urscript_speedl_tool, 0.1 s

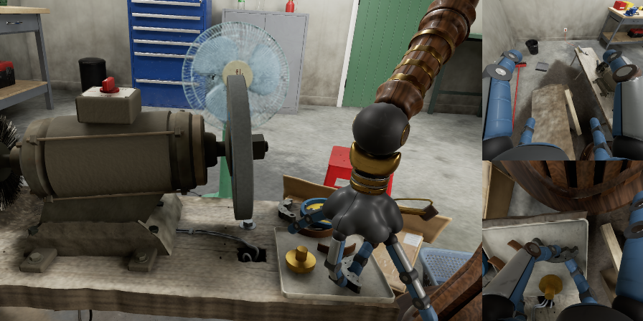R 226 438 532, 0 100 1, -78 0 -63, 19, tips 0 -18 179, 146 0 158, 0 20 179, -146 0 158. L 84 -266 -43, -84 50 21, -21 -66 72, 195, tips 0 110 179, 110 0 179, 0 -110 179, -110 0 179. Base. Camera 460, 2 38 92, 100 -6 0

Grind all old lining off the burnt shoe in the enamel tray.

speedl(in_tool([0.000, 0.000, 0.000, 0.00, 0.00, 0.00]), a=5) # right
rq_move(255) # right
set_thumb([0.000, 0.041, -0.034]) # right
set_index([-0.012, 0.000, 0.012]) # right
set_middle([0.000, -0.063, -0.044]) # right
set_ring([0.022, 0.000, 0.012]) # right
speedl(in_tool([0.000, 0.000, 0.000, 0.00, 0.00, 0.00]), a=5) # left
rq_move(0) # left
set_thumb([0.000, 0.000, 0.000]) # left
set_index([0.000, 0.000, 0.000]) # left
set_middle([0.000, 0.000, 0.000]) # left
set_ring([0.000, 0.000, 0.000]) # left
set_base([0.000, 0.000, 0.00])
